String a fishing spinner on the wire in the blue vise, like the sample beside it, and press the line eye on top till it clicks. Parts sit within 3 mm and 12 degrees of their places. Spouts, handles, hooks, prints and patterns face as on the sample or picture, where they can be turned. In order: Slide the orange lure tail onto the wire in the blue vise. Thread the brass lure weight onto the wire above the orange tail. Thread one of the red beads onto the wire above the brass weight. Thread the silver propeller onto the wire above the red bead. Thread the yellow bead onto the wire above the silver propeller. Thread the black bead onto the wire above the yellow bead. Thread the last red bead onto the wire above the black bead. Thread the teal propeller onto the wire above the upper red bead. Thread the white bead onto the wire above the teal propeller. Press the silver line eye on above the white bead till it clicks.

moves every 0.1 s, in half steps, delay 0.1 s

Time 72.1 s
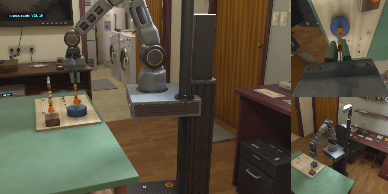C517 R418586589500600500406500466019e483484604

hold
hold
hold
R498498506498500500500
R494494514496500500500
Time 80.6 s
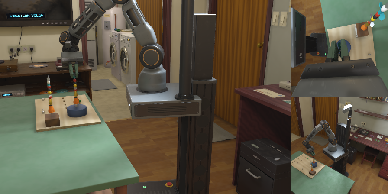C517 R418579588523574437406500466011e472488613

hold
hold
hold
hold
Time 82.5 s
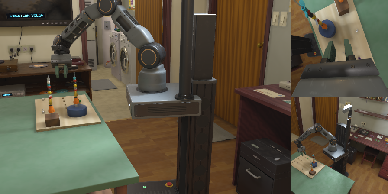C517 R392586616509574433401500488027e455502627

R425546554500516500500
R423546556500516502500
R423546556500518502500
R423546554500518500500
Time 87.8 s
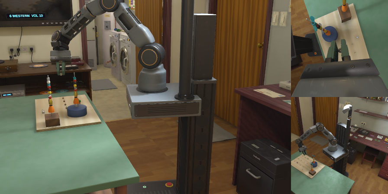C517 R398578605513575435402500481012e461495621

R561456445500484498500
R557472449500486498500
R547492457500490498500
R537506467500492500500
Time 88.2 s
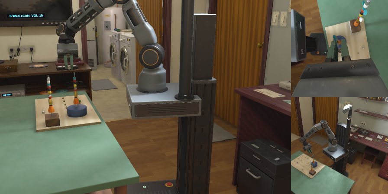C517 R412569593520575437405500470012e474487615

R523508479498494500500
R512506490
R504502496
hold
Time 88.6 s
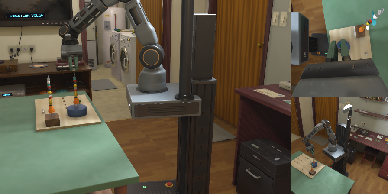C517 R418570588522574437406500466012e477486613

hold
hold
R500502500
R500506500
R500512500
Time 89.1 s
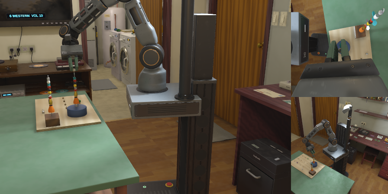C517 R418571588523574437406500466012e476486613

R500518500
R500524500
R500528500
R500522500
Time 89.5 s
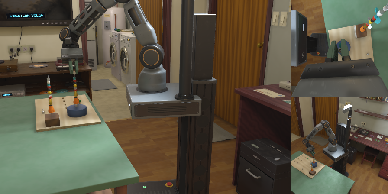C517 R418575588523574437406500466012e474487613

R500514500500500500515
hold
hold
hold
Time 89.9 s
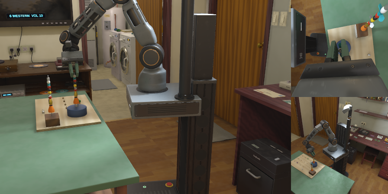C517 R418578588523574437406500466018e473488613

hold
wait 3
R498498504502498500500
R496496510502494500500
R493492524502488500500
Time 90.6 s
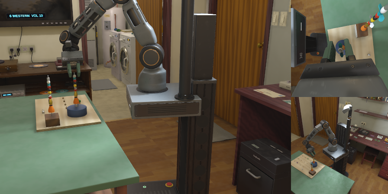C517 R418577588523574437406500465027e473488613

R489488536502480500500
R479488544502472502500
R467494543504468502500
R463502531504466502500
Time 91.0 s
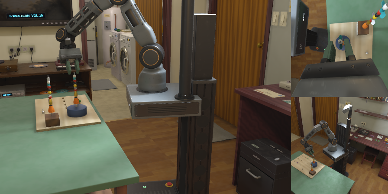C517 R415575595531575442412500452027e469490615

R464510515502464502500
R460520501502464502500
R454528495504464504500
R450532491504466504500
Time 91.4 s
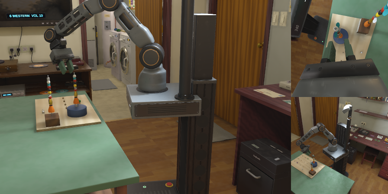C517 R407577599544577454428499431027e458497615

R448534489502466504500
R446534487502466504500
R446534487502466504500
R452534489502466504500
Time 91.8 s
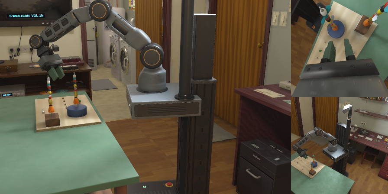C517 R395584597552579468448499414027e446508611

R458534493502464504500
R466532495504464504500
R470532495504466504500
R468544495502466504500
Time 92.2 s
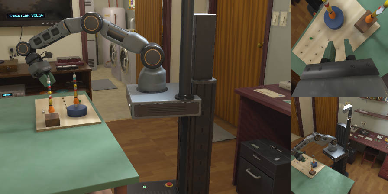C517 R386591595556581484473500404027e437521607

R466560495500466504500
R472568497500466504500
R482564500500468504500
R492552500500474504500
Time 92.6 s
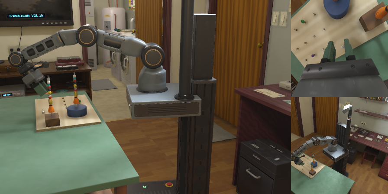C517 R379603595556583499498500400027e432536603

R496538502500480504500
R500522502500488502500
R500512500
R500504500500498500500
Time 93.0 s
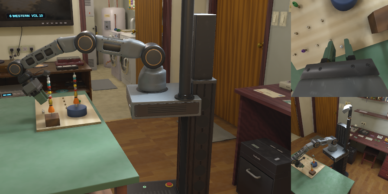C517 R378612595554584507514500401027e431541601

hold
hold
hold
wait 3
R500506500
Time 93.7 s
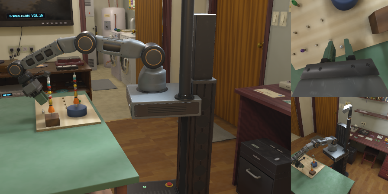C517 R378612595554584508515500401027e430542601

R500512500500502500500
R500520500
R500526500500502500500
R500530500
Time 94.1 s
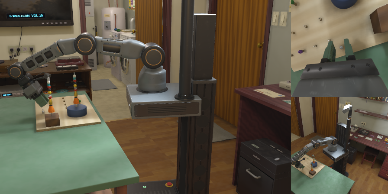C517 R378615595554584507514500401027e430543601

R500528500500502500500
R500518500
R500508500
R500502500
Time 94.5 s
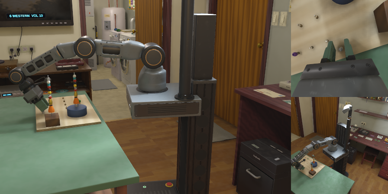C517 R378620595554584507513500401027e429547601

hold
R500500500500500500473
hold
hold
hold
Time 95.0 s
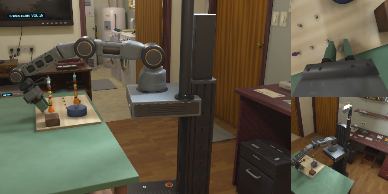C517 R378621595554584507512500401020e429547601

hold
hold
hold
hold
R500496500
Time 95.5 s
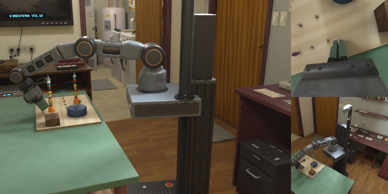C517 R378621595554584507512500401003e429547601

R500488500
R500474498500506500500
R500460498500514500500
R500448498500524500500
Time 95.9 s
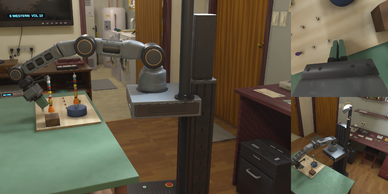C517 R378617594554584505509500400003e430545601

R504440496500530500500
R514430496500534500500
R524426499500536500500
R530434501500536500500
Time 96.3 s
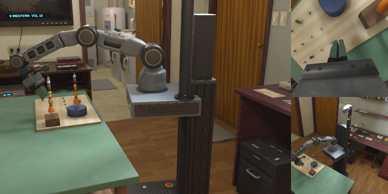C517 R380603594554584493486500401003e432534604

R532448501500536500500
R536456501498536500500
R540456501498536500500
R546452501500534500500
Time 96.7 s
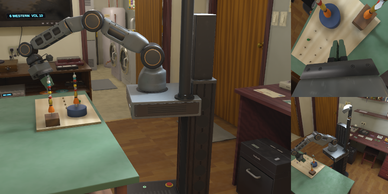C517 R388592594550584478460500408003e440518607

R550450503500534498500
R554448503500536498500
R552448503500536500500
R552448503500536500500
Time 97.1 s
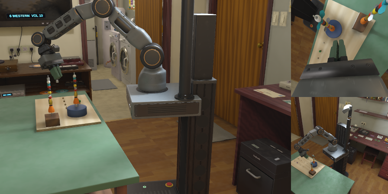C517 R399581594542584466437500422003e451502610

R552448503500534500500
R552450505500534500500
R548454503500534500500
R540466495498534498500
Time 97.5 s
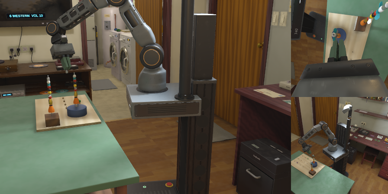C517 R410570595531584456419500441003e467490612

R532478485498530498500
R527496473500526500500
R521506466500522500500
R511508472500516500500
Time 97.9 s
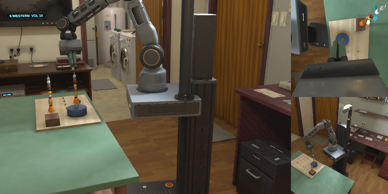C517 R417567591521584450408500460003e480485612

R502506486500508500500
hold
hold
R500500500
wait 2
R500502500
R500504500
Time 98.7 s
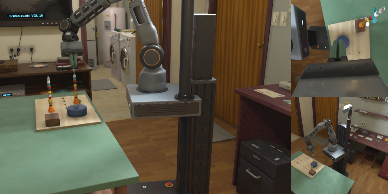C517 R418568588519584449406500465003e482484611

R500510500
R500514500
R500514500
R500514500
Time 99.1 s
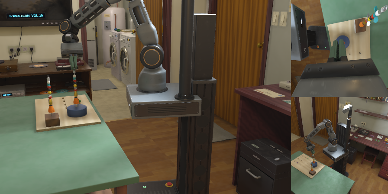C517 R418570588519584449406500465003e481484611

R500514500
R500518500
R500520500
R500522500
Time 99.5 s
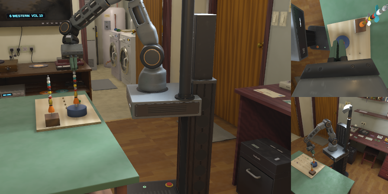C517 R418571588518584449406499465003e480484611

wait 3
R500524498
R500526498
R500528498
R500530498
hold
R500530500
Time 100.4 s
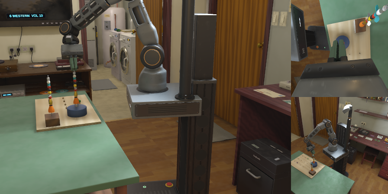C517 R418571588518584449406499465003e480484611

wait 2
R500526500
R500522500
R500514500
R500506500
R500502500
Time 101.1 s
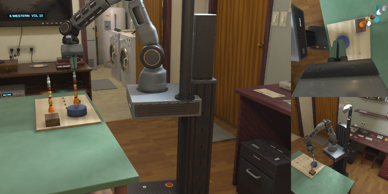C517 R418571588518584449406499465003e480484611

R500498500
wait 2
R500500500
R500500500500502500524
hold
R500502500500500500500
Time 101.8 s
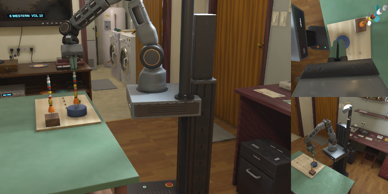C517 R418571588518584449406500466003e480484611

hold
hold
R500500500
hold
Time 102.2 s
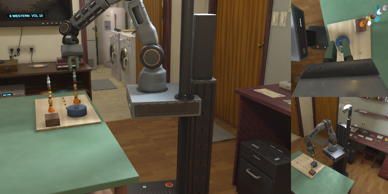C517 R418571588519584449406500466024e480484611

hold
hold
R500494500
R500486502
R498468506
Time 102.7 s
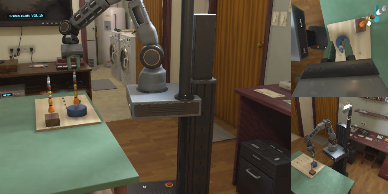C517 R418570588519584449406500466027e481484611

R496450514
R489442532
R483444548
R483454550
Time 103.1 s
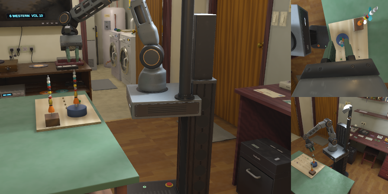C517 R416560593518584449406500466027e484483611

R485464542
R489476528
R494488514
hold
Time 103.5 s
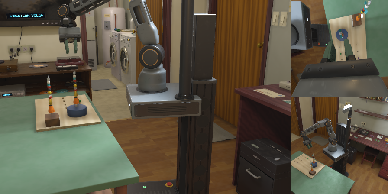C517 R413553601519584449406500466027e483483613

hold
hold
hold
hold
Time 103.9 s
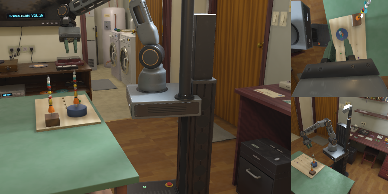C517 R413552601519584449406500466027e483483614

hold
hold
hold
hold
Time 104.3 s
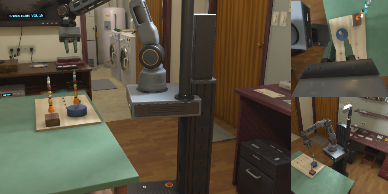C517 R413553601519584449406500466027e483483613

done
